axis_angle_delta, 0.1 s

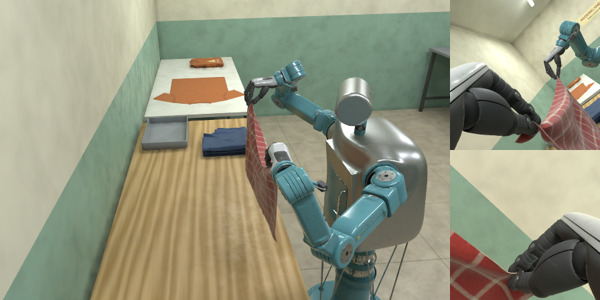R 450 -250 487, 50 0 -87, 87 0 50, 0, tips 14 38 125, 22 50 125, 4 49 126. L 452 260 487, 6 -70 -71, -7 71 -71, 0, tips 12 -46 124, 21 -50 125, 1 -50 127. Base. Camera 656 1169 1018, -6 -88 -46, -100 8 -2

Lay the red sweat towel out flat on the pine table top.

right position: 0.0 0.0 -2.2; rotation: -0.02 0.99 0.12 0.4; thumb: 0.2 1.6 -0.6; index: -0.2 -1.1 -0.4; middle: 0.0 -0.5 -0.2
left position: 0.0 0.0 -2.2; rotation: -0.66 0.74 -0.14 0.6; thumb: 0.7 -3.2 -1.6; index: -0.3 2.0 -1.0; middle: 0.4 1.3 -0.8
base: 0.0 0.0 0.0
